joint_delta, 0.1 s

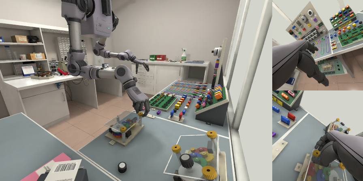R joints -13 0 102 -20 -57 33, 399 -317 87, 0 -1 -100, 89 -46 0, 27, tips 15 26 124, 22 67 125, 5 68 125, -12 42 58, -28 39 53. L joints -46 21 133 -4 -36 23, 290 320 190, 24 0 -97, -97 0 -24, 96, tips 15 12 123, 26 -105 124, 5 -106 125, -16 -106 122, -40 -102 103. Torso joints 575. Base. Camera 503 -867 391, -22 92 -31, 97 22 -1

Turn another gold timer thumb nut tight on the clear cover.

R483593542763524211501t500500501i500501500m500500500r500499505l501498506 L501497500500499497500 B500500500
